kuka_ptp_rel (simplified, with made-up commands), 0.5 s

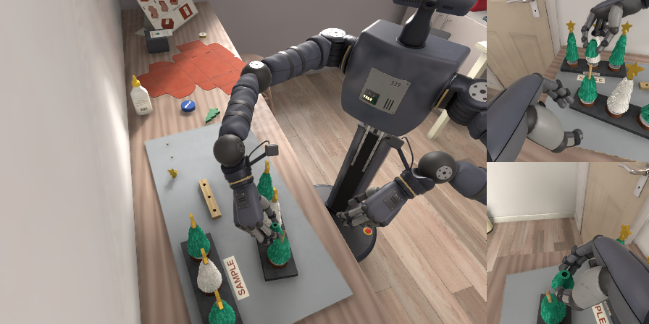R joints 90 16 -89 49 125 -54 -1, 681 17 246, -33 47 -82, 83 56 0, 24, tips 15 25 125, 24 62 125, 6 65 125, -10 41 64, -21 40 58. L joints 66 59 -62 129 55 -64 85, 502 122 240, 7 -53 -85, -100 -8 -3, 43, tips 15 -18 124, 24 -75 125, 6 -76 125, -9 -40 66, -22 -39 59. Torso joints 764. Base. Camera 986 184 883, -49 -43 -75, -67 74 1

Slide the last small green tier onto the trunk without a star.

R: PTP_REL {A1 2.45, A2 3.42, A3 -4.03, A4 12.16, A5 -5.69, A6 5.60, A7 8.57}
R: GRIP(19.7)
L: PTP_REL {A1 0.05, A2 -0.08, A3 0.00, A4 0.09, A5 -0.07, A6 -0.14, A7 0.11}
L: GRIP(43.2)
